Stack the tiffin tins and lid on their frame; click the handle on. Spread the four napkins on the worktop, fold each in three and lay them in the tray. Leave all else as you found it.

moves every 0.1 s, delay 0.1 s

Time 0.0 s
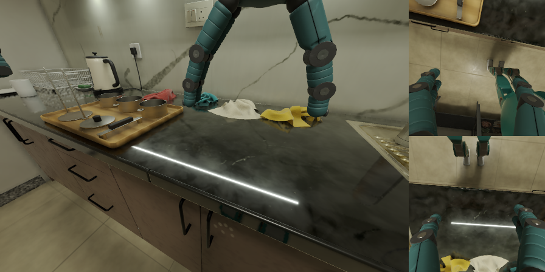C530 R512511295499600499405499531126t500425646i512574647m488574647e579444264 L429501298500600500595500470126t500575645i512426647m488426647e367436256 E518530

hold
R504496500
R510490501
R517482502
R524475503
R527471503
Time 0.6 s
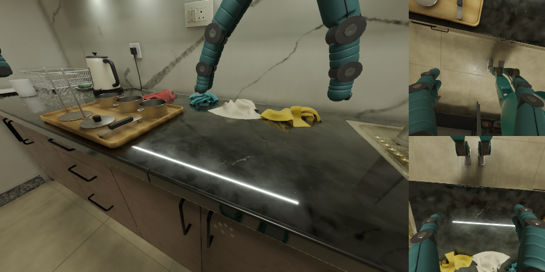C530 R516507296499600500405499531126t500425646i512574647m488574647e583442262 L429501298500600500595500470126t500575645i512426647m488426647e367436256 E518530

R528470504
R524474503
R518481502
R511489501
R504495501
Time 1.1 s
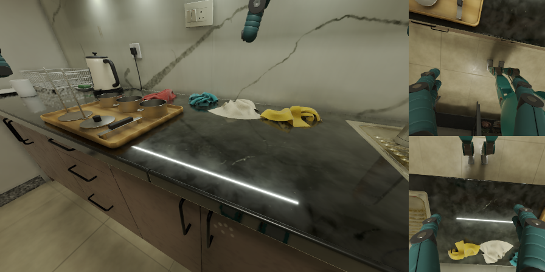C530 R530492297499600500405499531126t500425646i512574647m488574647e591437255 L429501298500600500595500470126t500575645i512426647m488426647e367436256 E518530

hold
hold
hold
hold
B500502500
B500505499
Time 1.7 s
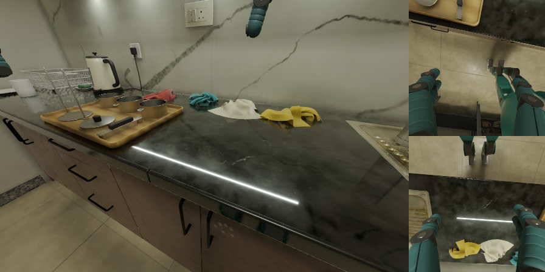C530 R530492297499600500405499531126t500425646i512574647m488574647e592437255 L429501298500600500595500470126t500575645i512426647m488426647e367436256 E518530

B501507499
B501509499
B501511499
B501513498
R500500500 B502515498
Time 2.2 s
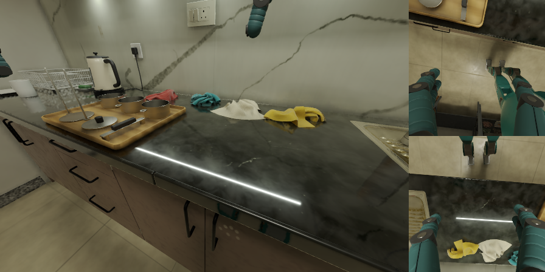C530 R530487297499600500405499531126t500425646i512574647m488574647e592432254 L428496298500600500596500470126t500575645i512426647m488426647e367431256 E518530

B502517498
B502519498
B502520497
B502522497
B503524497
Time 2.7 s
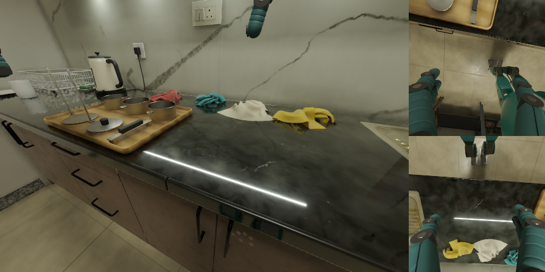C530 R529492295499600500405499531126t500425646i512574647m488574647e592437252 L428502295500600500596500470126t500575645i512426647m488426647e367437253 E518530

B503526496
B503528496
B503529496
B503530496
B503532496
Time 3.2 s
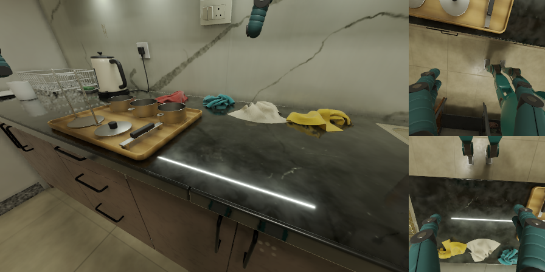C531 R528495295499600500405499531126t500425646i512574647m488574647e591440251 L427505296500600500595500470126t500575645i512426647m488426647e366440254 E518530

B504534496
B504534496
B504535495
B504536495
B504537495
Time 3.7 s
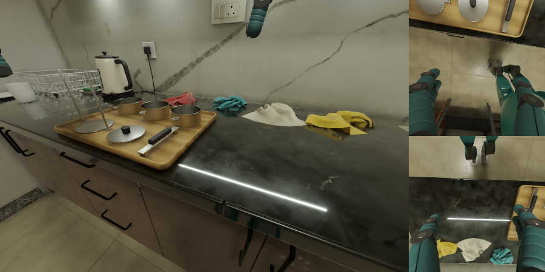C530 R530490290499600500405499530126t500425646i512574647m488574647e593435247 L428500290500600500596500471126t500575645i512426647m488426647e369435247 E518530

B504538495
B504539495
B504539495
B504539495
B504539495
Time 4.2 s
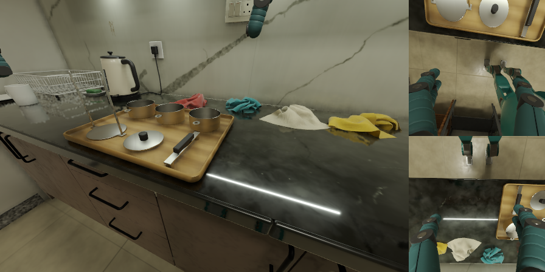C530 R533490294499600500405499530126t500425646i512574647m488574647e595435252 L431499294500600500596500471126t500575645i512426647m488426647e370434252 E518530

B504540495
B504540495
B504540495
B504539495
B504539494
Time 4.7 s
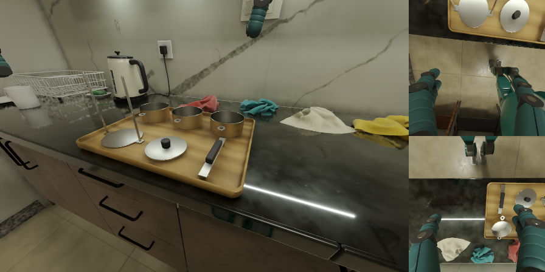C531 R531491293499600500405499531126t500425646i512574647m488574647e594436249 L430501294500600500595500470126t500575645i512426647m488426647e370436251 E518530

B504539494
B504538495
B504537496
B504536495
B504536495
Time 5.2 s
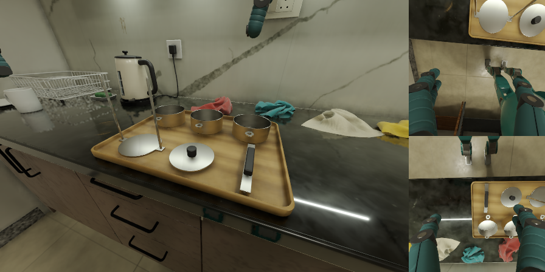C531 R528490296499600500404499529126t500425646i512574647m488574647e591435253 L426500294500600500596500472126t500575645i512426647m488426647e367435251 E518530

B504535495
B504534496
B503532496
B503531496
B503530496
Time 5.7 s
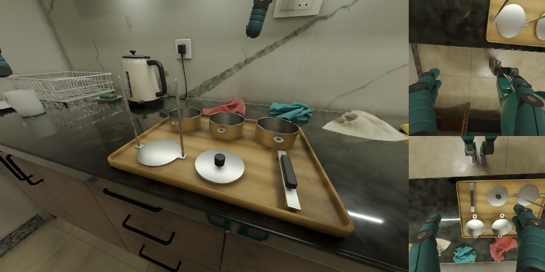C530 R533489294499600500405499532126t500425646i512574647m488574647e594434250 L432498295500600500595500470126t500575645i512426647m488426647e370433254 E518530

B503528496
B503527497
B503525497
B503523497
B502521497
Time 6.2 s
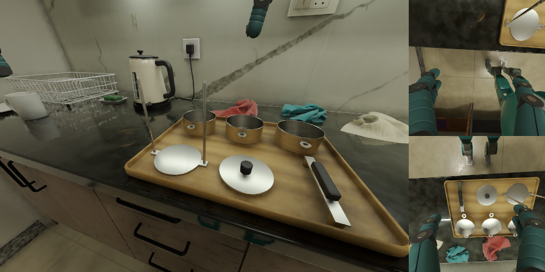C530 R528493295499600500405499530126t500425646i512574647m488574647e590438252 L426503294500600500596500471126t500575645i512426647m488426647e365438252 E518530

B502520497
B502518497
B502516498
B501514499
B501512499
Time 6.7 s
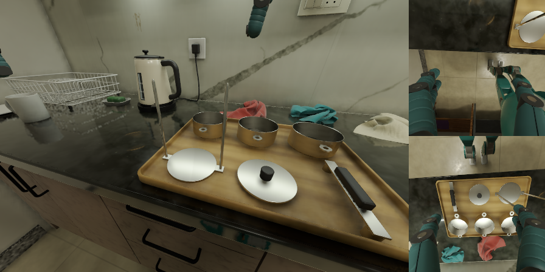C530 R532490296499600500405499532126t500425646i512574647m488574647e594435252 L431500297500600500595500469126t500575645i512426647m488426647e370435256 E518530

B501509498
B501507499
B500505499
B500503500
hold
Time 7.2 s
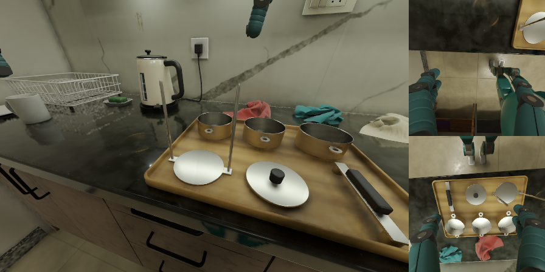C530 R531488294499600500405499530126t500425646i512574647m488574647e593433252 L430498294500600500596500471126t500575645i512426647m488426647e369433251 E518530

hold
hold
hold
hold
R501501504500498500500
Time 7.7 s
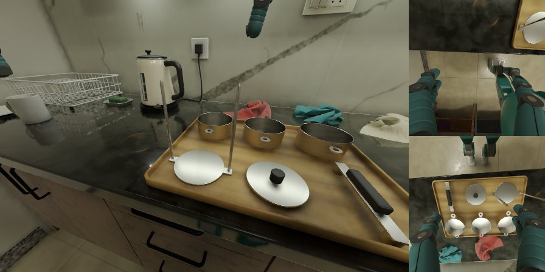C530 R531491294499600500405499531126t500425646i512574647m488574647e592436251 L430501295500600500595500470126t500575645i512426647m488426647e368436254 E518530

R502501508500496500500
R504502513500494500500
R505503517500492500500
R505504521500490500500
R506504524500488499500
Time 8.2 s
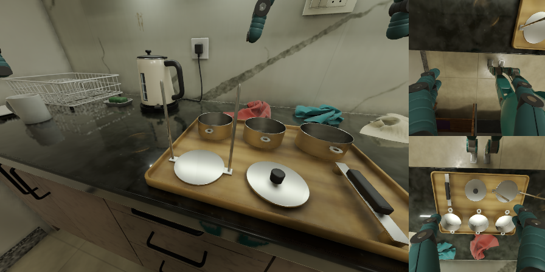C530 R533492300499600499402499521126t500425646i512574647m488574647e591438252 L430501295500600500595500470126t500575645i512426647m488426647e368436254 E518530

R507504526500487499500
R507504527501487500500
R507504527501487500500
R507504526500487499500
R507506525500487499500
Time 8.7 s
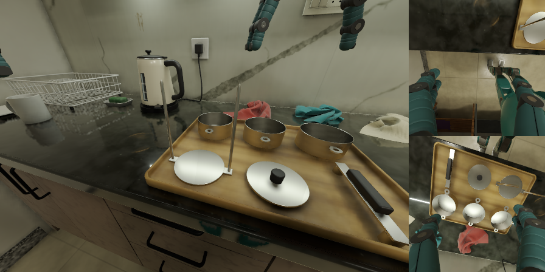C530 R537494315500600499400500496126t500425646i512574647m488574647e586443258 L430501295500600500595500470126t500575645i512426647m488426647e368436254 E518530

R506508525501487500500e486505508
R505514523501487500500
R505520520501488500500
R504529517500488500500
R503532515500488500500
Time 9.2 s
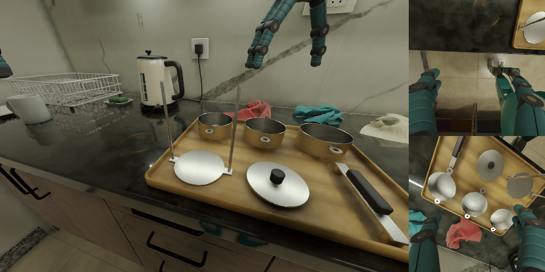C530 R540503327500600500404500472126t500425646i512574647m488574647e578448263 L430501295500600500595500470126t500575645i512426647m488426647e368435253 E518530

R502534514501489499500
R502534514501489500500
R502530512500490500500
R502524510500492500500
R501517508500494500500
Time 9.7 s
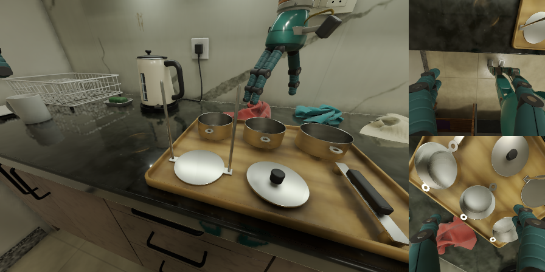C530 R542520335500600500412500453126t500425646i512574647m488574647e572459266 L430501295500600500595500470126t500575645i512426647m488426647e368435253 E518530

R501512506501496500500
R501507502
R501502500500499500500
hold
hold
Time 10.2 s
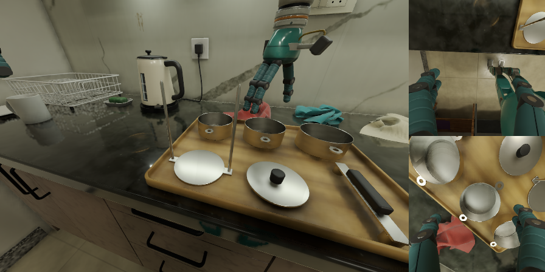C530 R542525337500600500414500448126t500425646i512574647m488574647e570463267 L430501295500600500595500470126t500575645i512426647m488426647e368435253 E518530

R499503500t500501500
R499507499t500507503i500495502m500495502
R499511498t500502500i500498500m500498500e502501500
R498513498t500508503i500493502m500493502
R498516497t500516503i500488503m500488503
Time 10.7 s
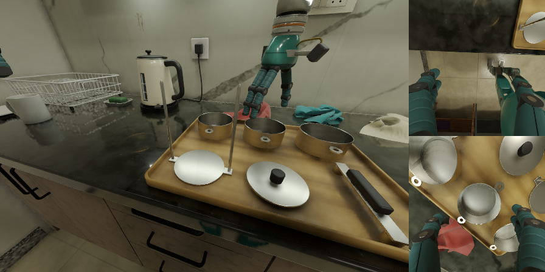C530 R542528336500600500414500448125t500429647i512571648m488571648e570464267 L430501295500600500595500470126t500575645i512426647m488426647e368436253 E518530

R498520497t500497499i500502499m500502499
R499522498
R499521499500500499500t500489496
R499518500
R500515500
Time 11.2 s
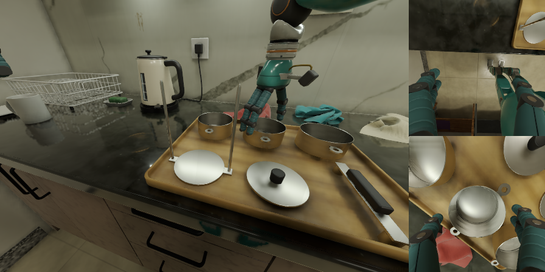C530 R541539335501600500414500448126t500428646i512571647m488571647e570469267 L430501295500600500595500470126t500575645i512426647m488426647e368436254 E518530

R501511500
R500508500
R500505500
hold
hold
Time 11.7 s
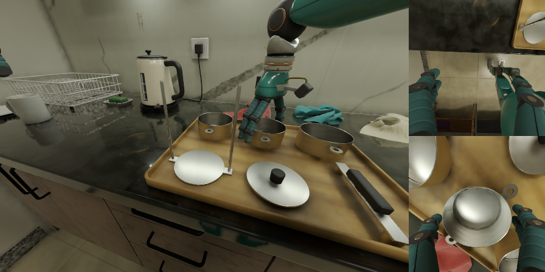C530 R541544335501600500414500448126t500427645i512572647m488572647e569473267 L430501295500600500595500470126t500575645i512426647m488426647e368436254 E518530

hold
Rt500506500i500496500m500496500
hold
Rt500505500i500496500m500496500
Rt500503500i500496500m500496500
Rt500503500i500496500m500496500
Ri500496500m500496500
Rt500503500i500496500m500496500
Ri500496499m500496499
Rt500503500i500496500m500496500
Rt500503500i500496500m500496500
Rt500503500i500495500m500495500
Rt500503500
Rt500504501
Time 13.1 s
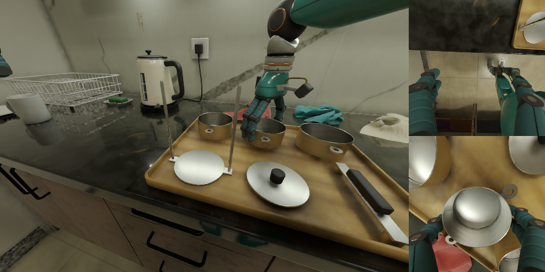C530 R541544335501600500414500448102t500439646i512558647m488558647e569473267 L430501295500600500595500470126t500575645i512426647m488426647e368436254 E518530

Rt500517502i500489501m500490501
Rt500528501i500481501m500481501
Rt500531500i500478501m500478501
Rt500531498i500475500m500475500
Rm500474500
Rt500530499i500474500
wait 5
R500495500
R500489500
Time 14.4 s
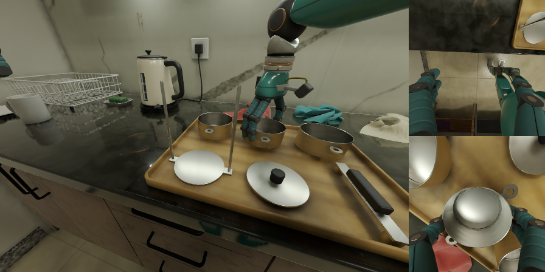C530 R541544335501600500414500448098t500442646i512557646m488557646e569473267 L430501295500600500595500470126t500575645i512426647m488426647e368436254 E518530

R500481500
R500477500
R500471500500501500500
R498467499500502500500e502479499
R496465497500504500500
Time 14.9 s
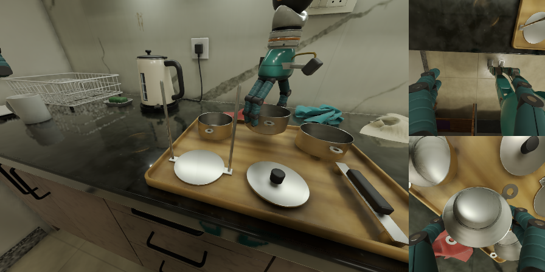C530 R541531335501600500414501449098t500442646i512557646m488557646e571467267 L430501295500600500595500470126t500575645i512426647m488426647e368436254 E518530

R493466496500506500500
R490467494500509500500
R489466494500511500500
R489466493500511500500
R488467493500511500500
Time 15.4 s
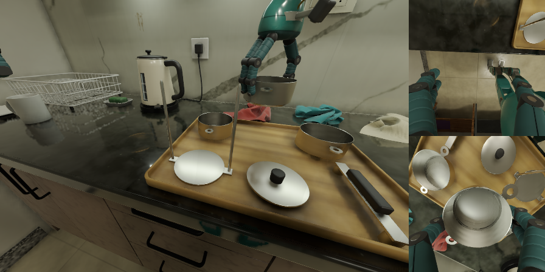C530 R537514333501600500408501461098t500442646i512557646m488557646e571456266 L430501295500600500595500470126t500575645i512426647m488426647e368436254 E518530

R488467493499511501500e494480498
R488469493499512501500e493480498
R488473493500512500500
R488478493500511500500
R489486493500511500500
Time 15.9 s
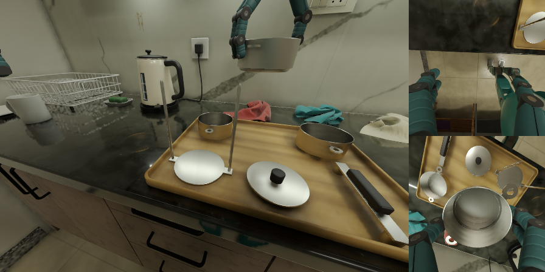C530 R530497329500600500402500482098t500442646i512557646m488557646e568446265 L430501295500600500595500470126t500575645i512426647m488426647e368436254 E518530

R488493493500512500500
R488497493500512500500
R488499492500512500500
R488499492500512500500
R488499492500512500500
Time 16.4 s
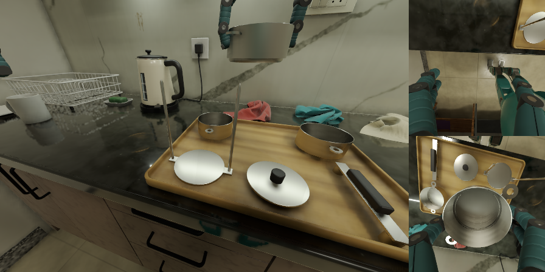C530 R523493324501600500400501507098t500442646i512557646m488557646e567443265 L430501295500600500595500470126t500575645i512426647m488426647e368436254 E518530

R488499493500512501500
R489499493500512501500e497495499
R489499493500512500500e496494499
R488498492500512500500
R488500492500512500500
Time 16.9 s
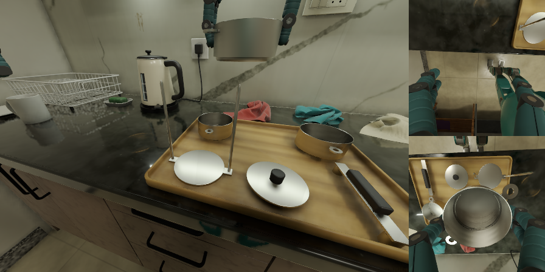C530 R516492320500600500405500530098t500442646i512557646m488557646e565441265 L430501295500600500595500470126t500575645i512426647m488426647e368435253 E518530

R488498493500512500500
R489499493500513500500
R489499492500512500500
R488499492500512500500
R487498492500512501500
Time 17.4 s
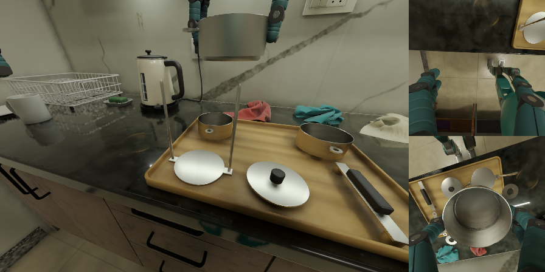C530 R511492316500600499413501550098t500442646i512557646m488557646e564440265 L430501295500600500595500470126t500575645i512426647m488426647e368436253 E518530

R488499492500512501500
R489499493500512500500
R489499493500512500500e493493499
R488498492500512500500
R488498492500512500500
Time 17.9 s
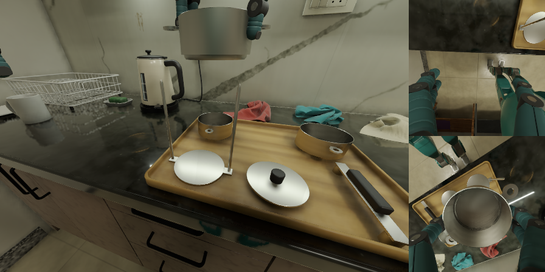C530 R504492312500600499427500569098t500442646i512557646m488557646e561438264 L430501295500600500595500470126t500575645i512426647m488426647e368435253 E518530

R488500492500512500500
R489501493500511500500
R490504494500510500500
R493513495500508500500
R496522497500505500500
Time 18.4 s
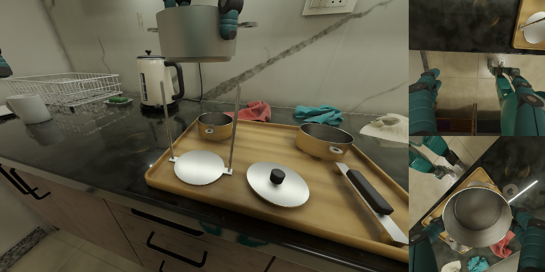C530 R497493308500600499446500584098t500442646i512557646m488557646e558436264 L430501295500600500595500470126t500575645i512426647m488426647e368435253 E518530

R499525499
R500523500
R500518500
R500513500e501504501
R500507500
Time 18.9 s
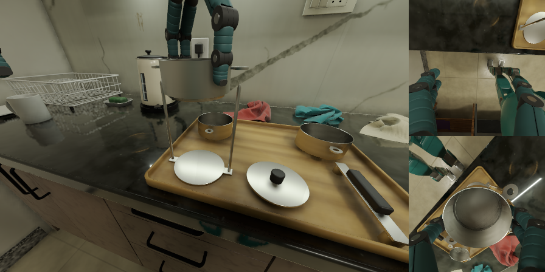C530 R497505307500600499448501585098t500442646i512557646m488557646e558442266 L430501295500600500595500470126t500575645i512426647m488426647e368435253 E518530

hold
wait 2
R500500501
R500501501
R500503500
R501504500
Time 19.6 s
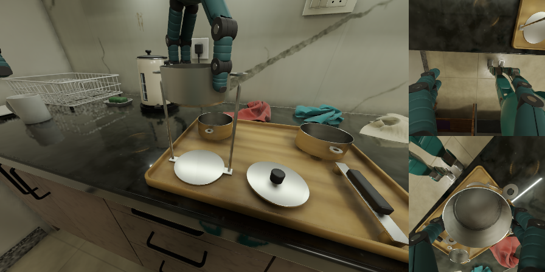C530 R497506308500600499448501585098t500442646i512557646m488557646e558443266 L430501295500600500595500470126t500575645i512426647m488426647e368436253 E518530

R501505500
R500505500
R500505500
R500505500
R500505499
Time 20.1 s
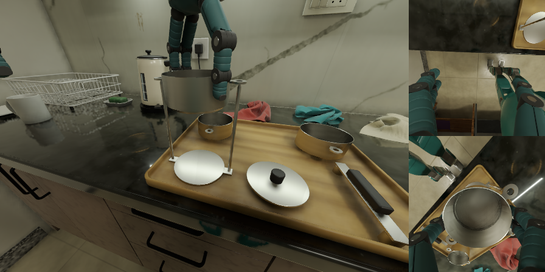C530 R497509308500600499448500585098t500442646i512557646m488557646e559444267 L430501295500600500595500470126t500575645i512426647m488426647e368436253 E518530

R500505499
R500505500
R500506500
R500505500
R500505500
